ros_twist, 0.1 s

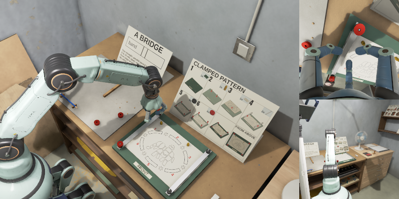R 506 -241 81, 1 0 -100, -6 -100 0, 35, tips 0 -26 132, 22 13 133, -22 13 133. Base. Camera -45 -781 1147, 44 45 -78, 72 -70 1

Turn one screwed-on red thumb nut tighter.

twist: {linear: {x: -0.091, y: -0.004, z: 0.008}, angular: {x: -0.01, y: 0.04, z: 1.67}}
gripper: {position: 0.035}
thumb: {thumb_x: 0.000, thumb_y: 0.000, thumb_z: 0.000}
index: {index_x: 0.000, index_y: 0.000, index_z: 0.000}
middle: {middle_x: 0.000, middle_y: 0.000, middle_z: 0.000}
cmd_vel: {linear: {x: 0.000, y: 0.000}, angular: {z: 0.00}}
